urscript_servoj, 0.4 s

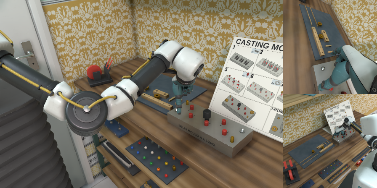R joints 25 49 83 75 -82 -41, 494 -456 83, -3 6 -100, 78 62 1, 70, tips 15 -11 123, 15 105 124, 7 44 74, -9 40 66, -21 39 60. Torso joints 332. Base. Camera -99 -854 522, 63 61 -48, 65 -75 -10
servoj([0.4369, 0.8606, 1.4439, 1.3079, -1.4231, -0.7090])
rq_move(69)
set_thumb([0.015, -0.011, 0.123])
set_index([0.015, 0.105, 0.124])
set_middle([0.007, 0.044, 0.074])
set_ring([-0.009, 0.040, 0.066])
set_little([-0.021, 0.039, 0.060])
set_torso([0.332])
set_base([0.000, 0.000, 0.0000])

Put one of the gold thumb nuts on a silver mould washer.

servoj([0.4688, 0.8338, 1.4345, 1.2928, -1.4624, -0.7318])
rq_move(87)
set_thumb([0.015, -0.005, 0.124])
set_index([0.015, 0.094, 0.125])
set_middle([0.007, 0.044, 0.073])
set_ring([-0.010, 0.040, 0.066])
set_base([0.000, 0.000, -0.0001])
